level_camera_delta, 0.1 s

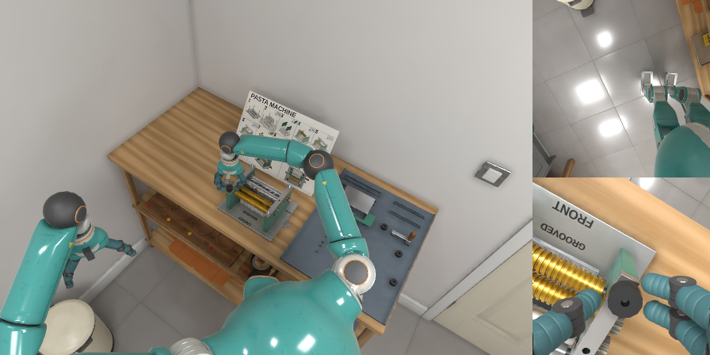R -66 1099 839, -1 100 0, -100 -1 3, 30, tips 0 -24 145, 12 23 146, -12 24 146. L -344 841 392, 0 100 0, 86 0 50, 126, tips 0 75 145, 12 -74 147, -12 -74 147. Base. Camera 1249, 5 78 63, 100 -6 0

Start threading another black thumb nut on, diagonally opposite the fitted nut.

R500492501500500500501t500500500i500500501m500499500 L500500500 B500500500
